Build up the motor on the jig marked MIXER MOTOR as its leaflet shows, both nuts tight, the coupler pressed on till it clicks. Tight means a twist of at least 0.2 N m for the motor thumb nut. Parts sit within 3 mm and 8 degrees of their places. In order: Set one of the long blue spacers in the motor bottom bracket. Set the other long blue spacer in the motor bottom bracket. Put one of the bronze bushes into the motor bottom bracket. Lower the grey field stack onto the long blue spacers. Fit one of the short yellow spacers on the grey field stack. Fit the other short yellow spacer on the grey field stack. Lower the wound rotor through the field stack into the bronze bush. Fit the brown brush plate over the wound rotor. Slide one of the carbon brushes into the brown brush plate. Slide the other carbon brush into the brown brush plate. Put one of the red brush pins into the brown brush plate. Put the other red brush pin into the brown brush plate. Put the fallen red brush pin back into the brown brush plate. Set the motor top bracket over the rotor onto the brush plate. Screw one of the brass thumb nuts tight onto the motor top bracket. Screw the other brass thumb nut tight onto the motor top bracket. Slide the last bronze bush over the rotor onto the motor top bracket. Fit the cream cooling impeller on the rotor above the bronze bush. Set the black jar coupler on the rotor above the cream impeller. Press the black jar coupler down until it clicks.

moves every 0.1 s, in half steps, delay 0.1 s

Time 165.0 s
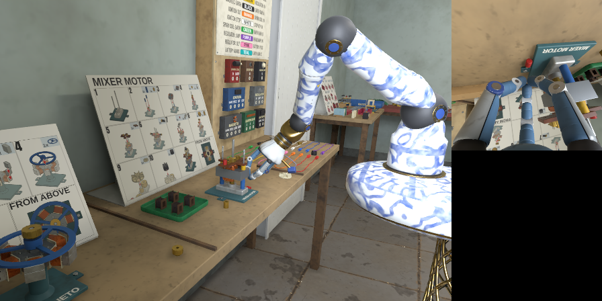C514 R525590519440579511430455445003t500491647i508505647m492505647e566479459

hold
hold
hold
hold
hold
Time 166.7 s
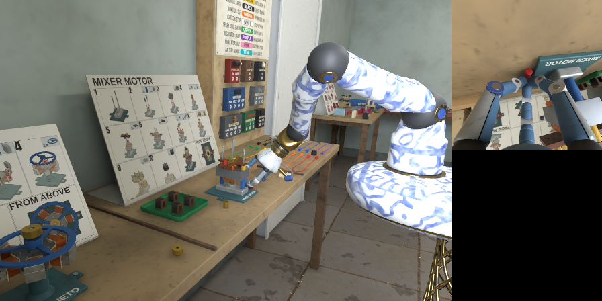C514 R524596518440579511430454445003t500491647i508505647m492505647e561493450

R528500490e500530469
R527500491e501524476
R527500491e502518483
R525500490e503518485
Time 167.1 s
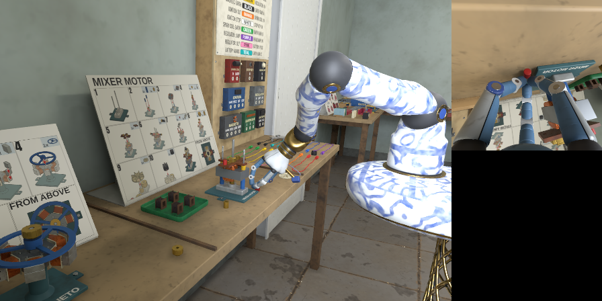C514 R530596516440579512430454445003t500491647i508505647m492505647e561499444

R522500492e502520483
R516500495e501520486
R509500498e501512492
Re500506497
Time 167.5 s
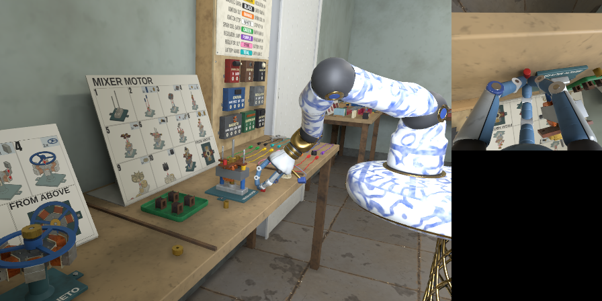C514 R534596515440579512430454445003t500491647i508505647m492505647e562502440

hold
hold
hold
R500486500501500494500t500495500i504502500m495502500
R500472497501500486500t500489500i509505500m491505500
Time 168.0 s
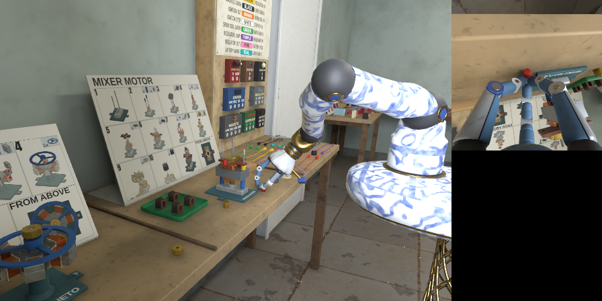C514 R534596515440579512430455445003t500491647i508505647m492505647e562503439

R502472493505500471500m491505500
R507482492509498460500
R512490490509498464500
R514494489507500477500
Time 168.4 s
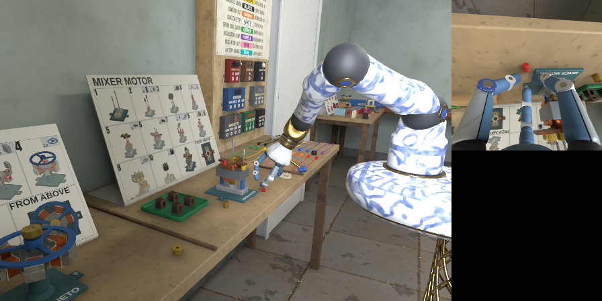C514 R535591513458590514423473443023t500480647i516510647m483510647e567495435

R511498491503500487500
hold
hold
hold
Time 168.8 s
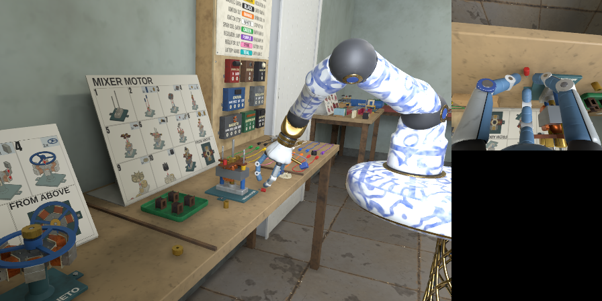C514 R537591512466593516421480442024t500480647i517510647m483510647e569492432

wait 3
R495512504502502499500
R489524506
R487524506502502499500
R491518505
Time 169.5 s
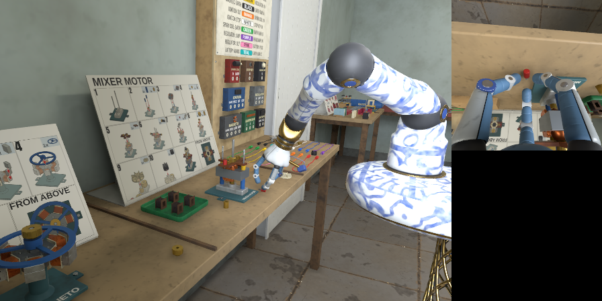C514 R536594513466593516420481443024t500480647i517510647m483510647e568495433

R497510503
hold
hold
hold
R500500500
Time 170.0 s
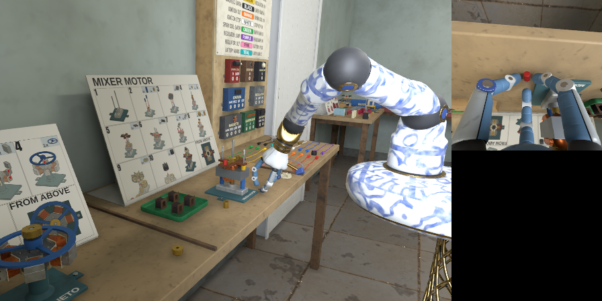C514 R535596513467593517420482443024t500480647i517510647m483510647e567497433

R500502500
R500504500
R500504500
R500504500
R500504500
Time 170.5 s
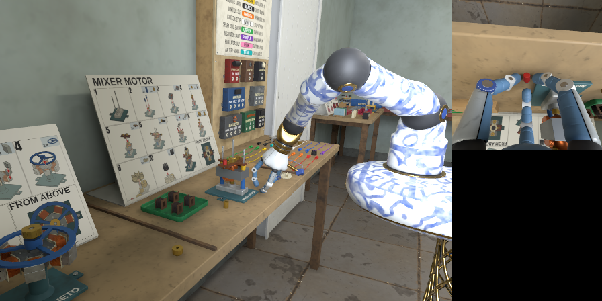C514 R535597513467593517420482443024t500480647i517510647m483510647e567497433

R500500500
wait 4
Rt500499500
hold
hold
hold
R500502500
hold
hold
Rt500503501i498498500m497501499
hold
hold
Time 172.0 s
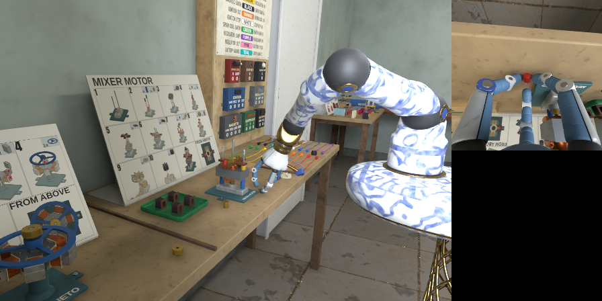C514 R535597513467593517420482443023t500481647i516510647m482510646e567497433

Rm497502500
Rm496503500
hold
Rm496503500
Rm496503501
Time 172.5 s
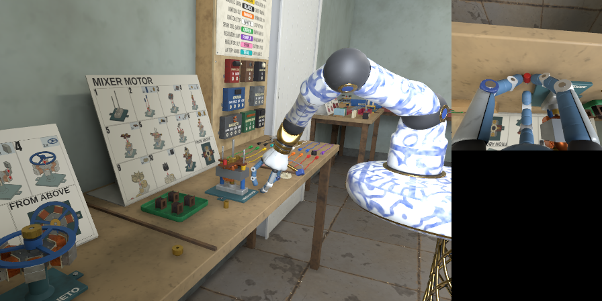C514 R535597513467593517420482443023t500483647i515508647m478513646e567497433

Rm495503501
Rm495503501
Rm496502500
Rm496502500
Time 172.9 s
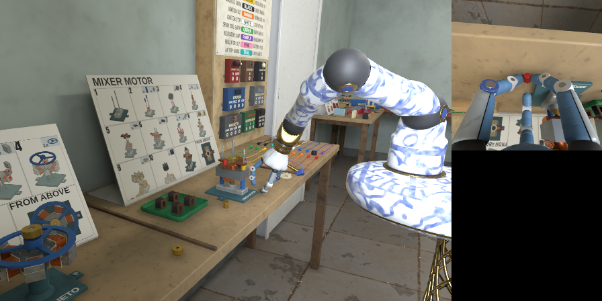C514 R535597513467593517420482443027t500483647i515508647m473516647e567497433

Rt500504500i497499500m496502500
Rm496502500
Rt500504500m496502500
Rt500504499i498498499m496502500
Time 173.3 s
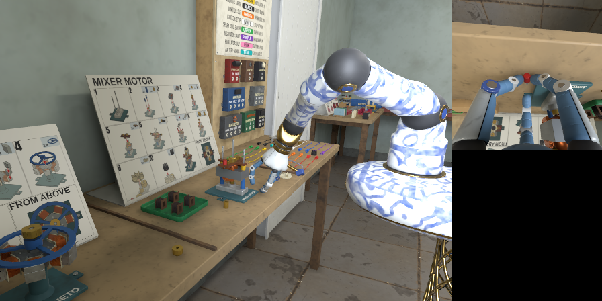C514 R535597513467593517420482443028t500485647i514508647m469518647e567497433

Rt500503499i497497499m496503500
Rt500502498i496496498m496502500
Rt500500498i497495498
Rt500498499i497494498
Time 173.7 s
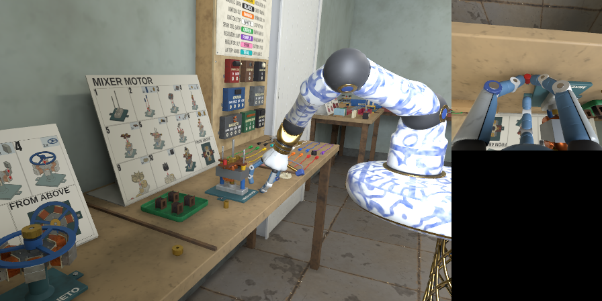C514 R535597513467593517420482443030t500488647i512508647m464521647e566498433

Rt500497499
Ri497495498
Rt500501500i497497498
hold
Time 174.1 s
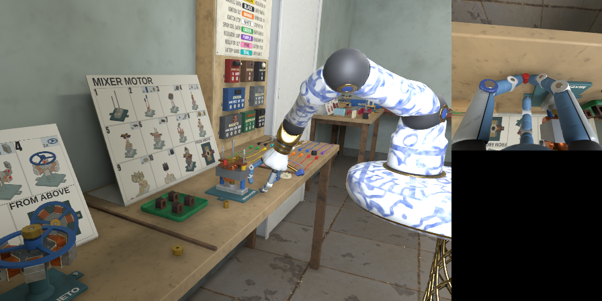C514 R535597513467593517420482443032t500484646i512505646m463521647e566498433

hold
R500474500t500504500i501503501
R500444500t500504500i502504501
R498416501i502505501
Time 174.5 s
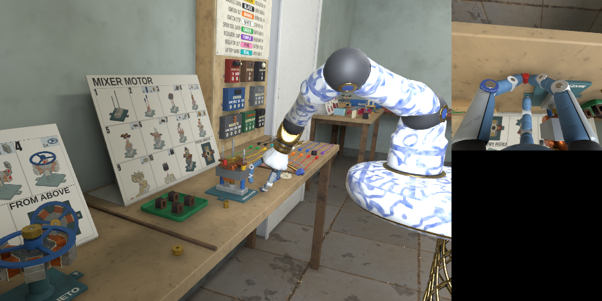C514 R535595513467593517420482443032t500484647i511506646m463521647e567496433

R494404502499504498500t500504500e535438495
R490422503491518486500t500503499i500501500e521462501
R487450503483534473500t500500499i499498500e497494513
R487466506478540466500t500498499i498496499e476514527
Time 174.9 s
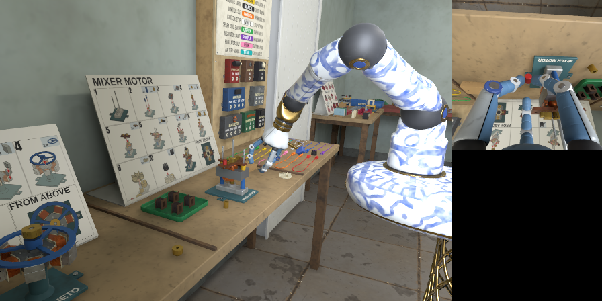C514 R535579513468593517418482445032t500488647i513510647m463521647e573484432

R492482506485528479500t500497500i498493499
R498494504494512492500t500496500i497493498
R500500500499502498500i497493497
Rt500499500
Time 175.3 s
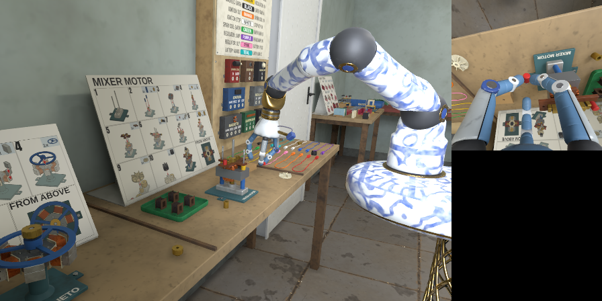C514 R533574514489599510406493467032t500485647i512506647m463521647e570486436

Rt500502500i497499498
Rt500504500i498502499
R494494502491512492500i499505501
R487486506479530481500t500505500i500506502
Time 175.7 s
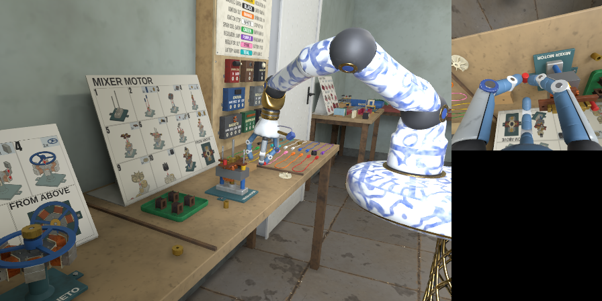C514 R533574514489599510406493467032t500483647i510505646m463521647e570486436

R483482511471542474500
R482480512467544472500t500501499i502497500e460522584
R483480511466544476500e462522593
R483482511464544481500
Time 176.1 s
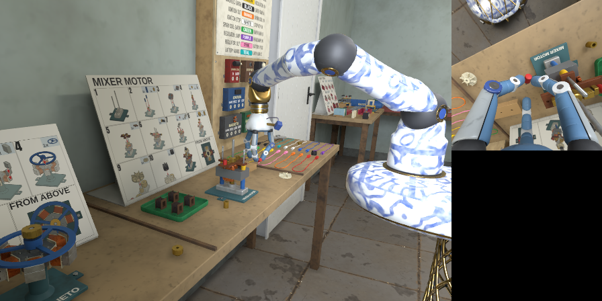C514 R530570515506599492400505493031t500487647i511510647m463521647e563490450

R483482511462544485500t500499499i500496499
R486482511459544487500i499497498
R486484511458544490500t500500499i497497498e503490608
R486484511458544493500t500502500i496499498e517476610
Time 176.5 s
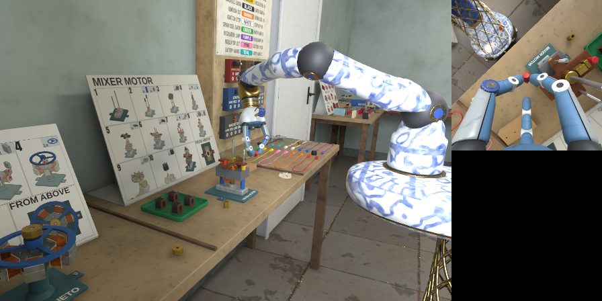C514 R527566516511592462405521521032t500485646i513506647m463521647e558492470

R486482511458544498500t500503500i496500499e526470608
R485482510458546503500t500504500i496501500e532470600
R485484510458546506500e537474591
R485484510458544508500e538480582
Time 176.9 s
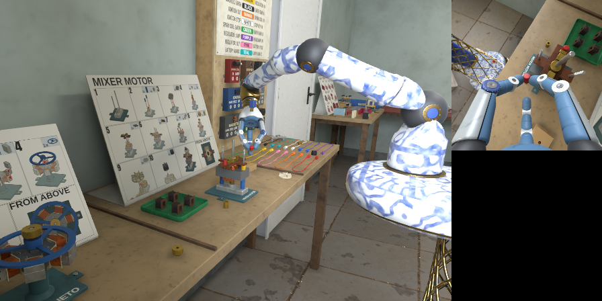C514 R523562518498576435416534543030t500486647i510507646m463521647e563487492

R483486508458544511500e532490564
R482492507460544514500
R481506508464542516500
R482522509470536514500
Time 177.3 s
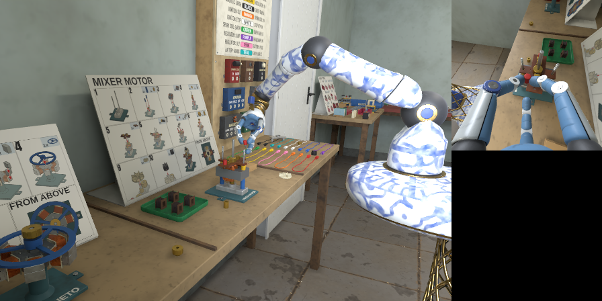C514 R519558519470553421429543556030t500487647i510508647m463521647e570485506

R488534507482524509500
R494542502
R499532498498502501500
R500514500
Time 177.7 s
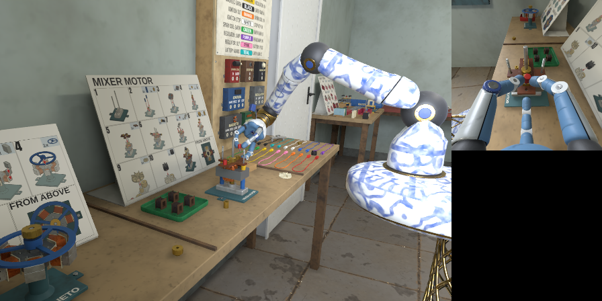C514 R516564520452538421436547561030t500487647i510508647m463521647e571489512

hold
hold
hold
hold
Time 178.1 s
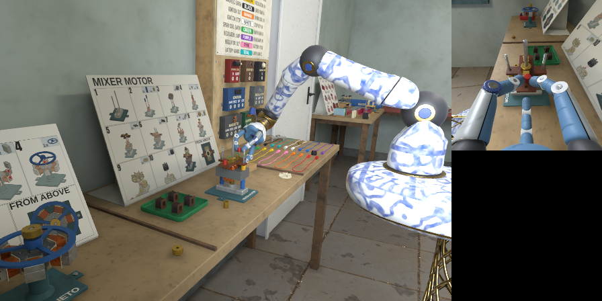C514 R516566520452538421436547561030t500487647i509508647m463521647e570491512

hold
R501500502508500507500
R503502500514500511500
R504500499516500513500
R503500500516500513500
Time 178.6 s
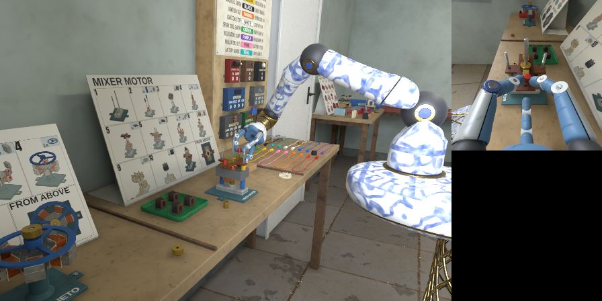C514 R516566521450540423435541564030t500487647i509508647m463521647e571489511

hold
R500500500504500502500
Re495502494
hold
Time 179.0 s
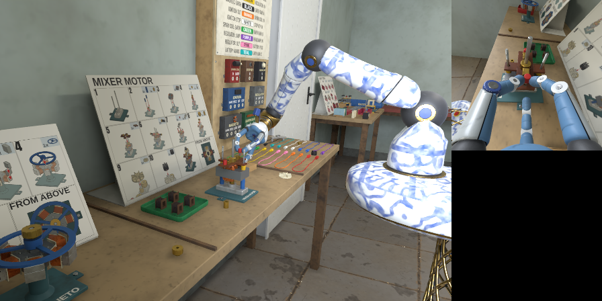C514 R516567521448543426433533566030t500487647i509508647m463521647e571486510

hold
hold
hold
R500502500
R502504499
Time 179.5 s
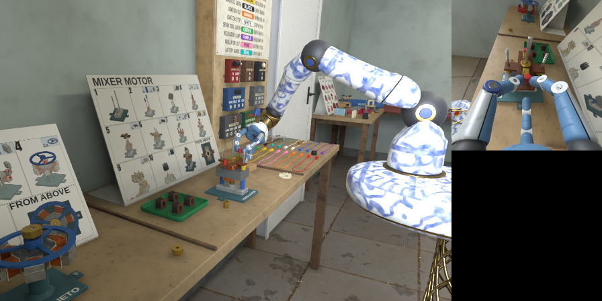C514 R516567521448543426433533566030t500487647i509508647m463521647e570487509

R500508497
R499510498
R500510500
R501510502
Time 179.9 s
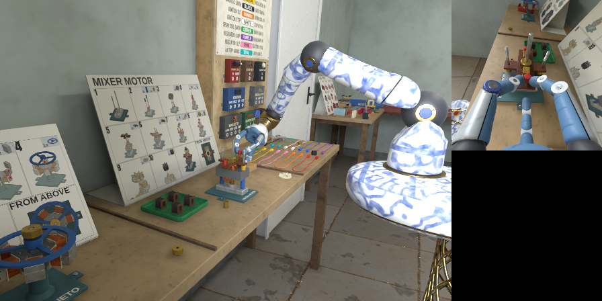C514 R516568520448543426433533566030t500487647i509508647m463521647e570488509

R500510500
R500508500
R500506500
hold
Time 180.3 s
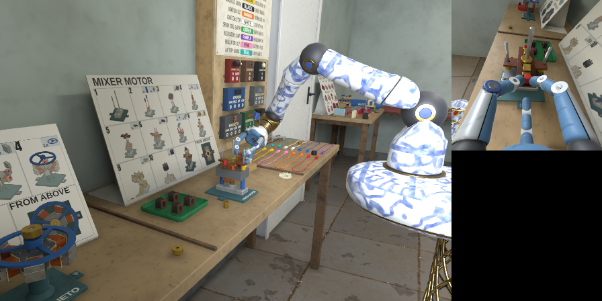C514 R516571520448543426433533566030t500487647i509508647m463521647e570489510

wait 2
Rt500497499i503501500
hold
Rt500497499
Rt500497499i503501500
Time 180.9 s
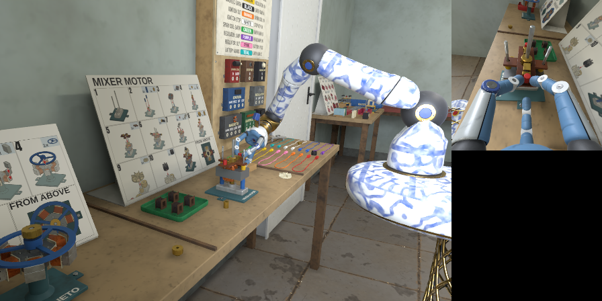C514 R516571520448543426433533566031t500486646i510509647m463521647e570489510

Rt500496500i503501500
Rt500495501i503500500
Rt500494501i503500500
Ri503500500
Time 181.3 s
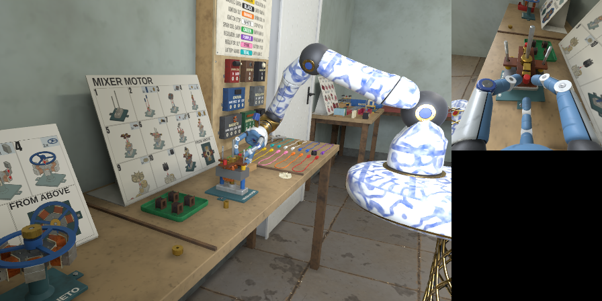C514 R516571520448543426433533566036t500482646i514510647m463521647e570489510

hold
Ri503501500
Ri503502500
hold
R501498502i502501500
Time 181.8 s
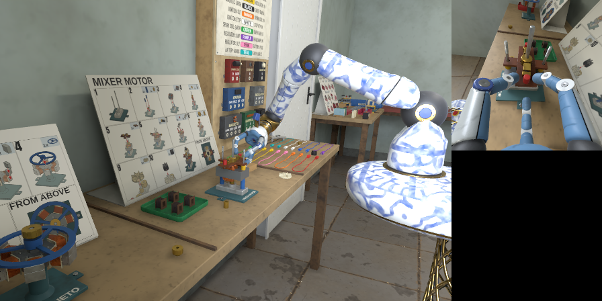C514 R516571520448543426433533566042t500477647i518510647m463521647e570489510

R508494509
R514490517
R516486523
R517486525
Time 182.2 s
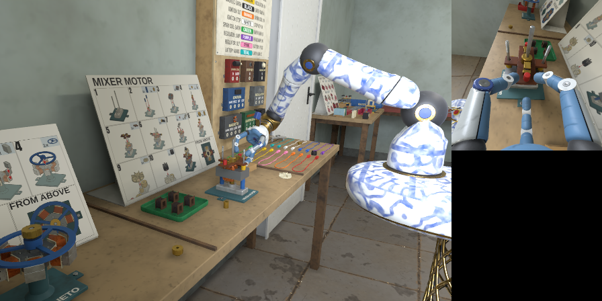C514 R518570522448543426433533567043t500477647i520511647m463521647e570489511

R517486525
R515488521
R507492512
hold
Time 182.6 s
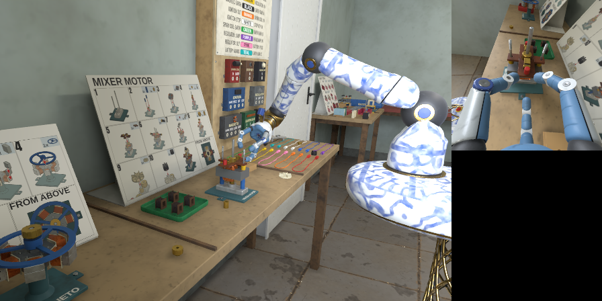C514 R521567527448543426433532566043t500477647i520511647m463521647e573488514

R501500502
hold
hold
hold
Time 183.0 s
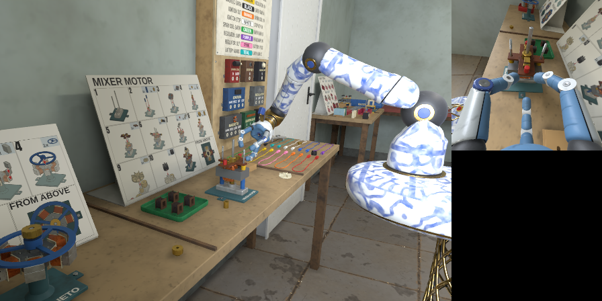C514 R521567528448543426433533566043t500477647i520511647m463521647e573488514

R503474503506500498500t500492500i507504500m511494500e500480484
R507450512512502493500t500487500i512507500m506497500e507458474
R529454539525504483500t500482500i516509500m500501500e513452472
R548476569537506473500m495503500
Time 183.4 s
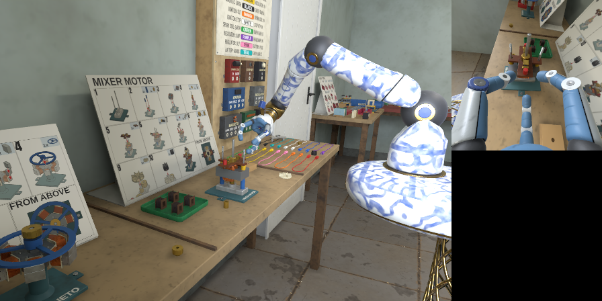C514 R522562529448547428434531568047t500471647i524514647m468518647e573484511

R556494586543506468500t500493500
R559508589545506466500
R560516590546506465500e491496479
R560518590545506464500e484506477
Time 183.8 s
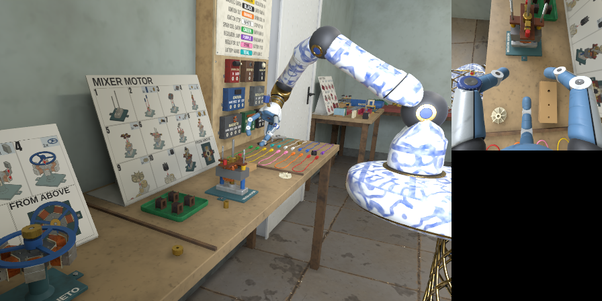C514 R535561548461578452445522580067t500458647i536521647m464521647e576477507

R560518590547506462500e481512479
R557518590547506462500e479518481
R556518586544506462500e475526482
R553516581539506466500e473532486
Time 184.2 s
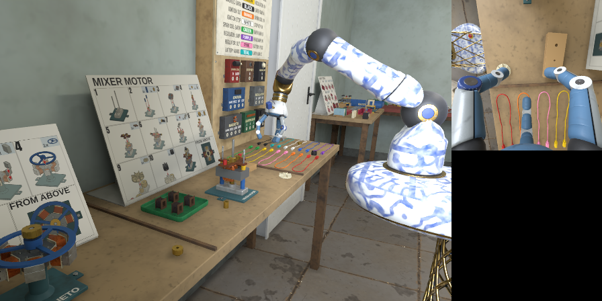C514 R549565568483597481453509588068t500458647i536521647m464521647e572479504

R543514566531504475500
R531512547520504484500
R517506525
hold
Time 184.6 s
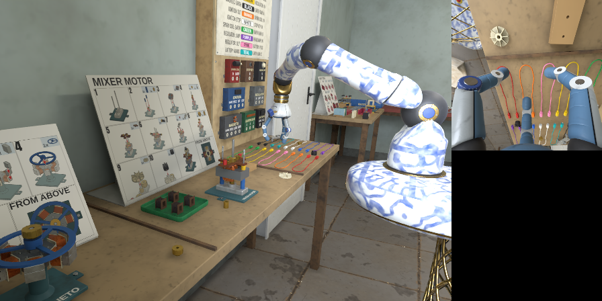C514 R558568581499600500456500590068t500458647i536521647m464521647e568485503

R500500500502500499500
hold
hold
B501496500
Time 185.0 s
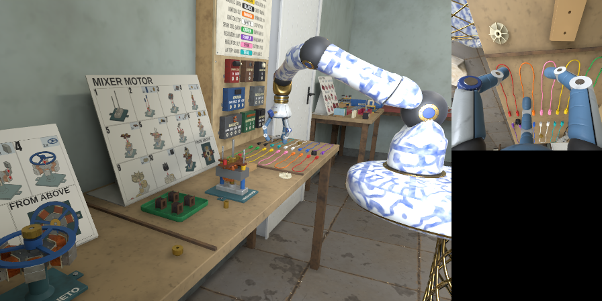C514 R558568581500600500456500590068t500458647i536521647m464521647e568485503

R500500500 B504489500
B506481500
B509474500
B511467500
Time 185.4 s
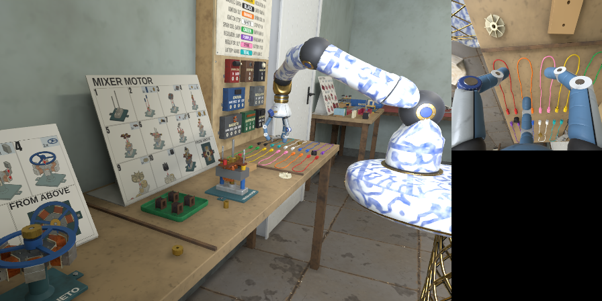C514 R559568587500600500456500590068t500458647i536521647m464521647e569485507

B514460500
B516453500
B517448500
B519443500
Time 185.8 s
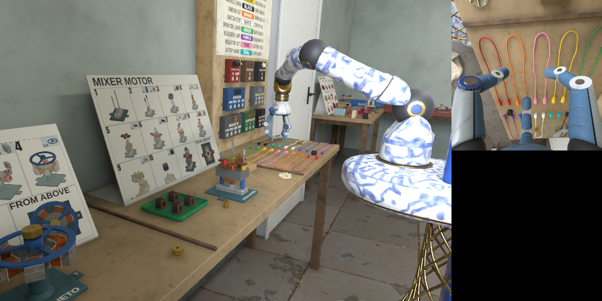C514 R562568602500600500456500590068t500458647i536521647m464521647e572485524

B520439500
B522436501
B522433501
B523432500
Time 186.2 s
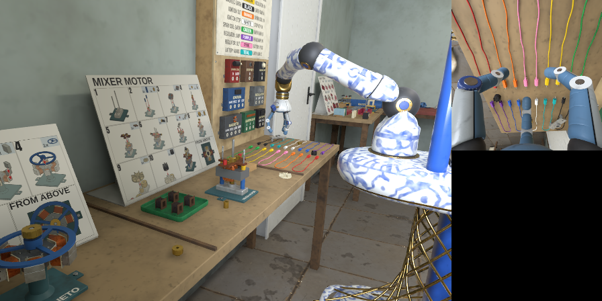C514 R568568633500600500456500590068t500458647i536521647m464521647e578485550

B523431500
B523432500
R500500500 B523433500
B522435500
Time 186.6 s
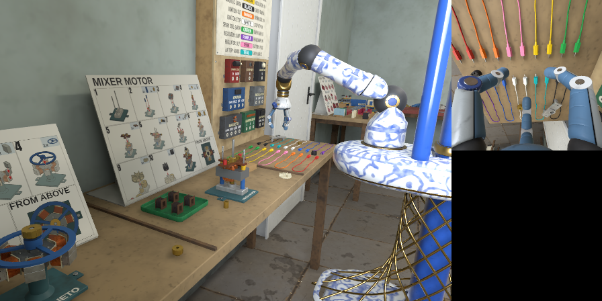C514 R574568663500600500456500590068t500458647i536521647m464521647e584485581

B521437500
B519441500
B518446500
B516452500
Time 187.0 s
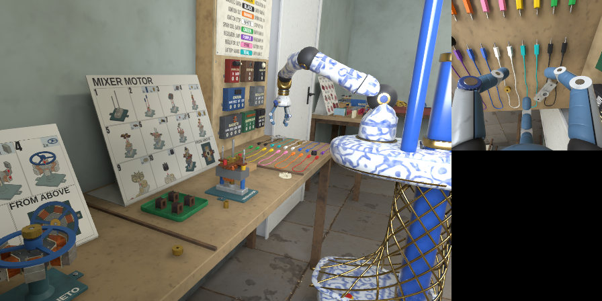C514 R580568690500600500456500590068t500458647i536521647m464521647e589485609

B514458500
B512464500
B510471500
B508478500
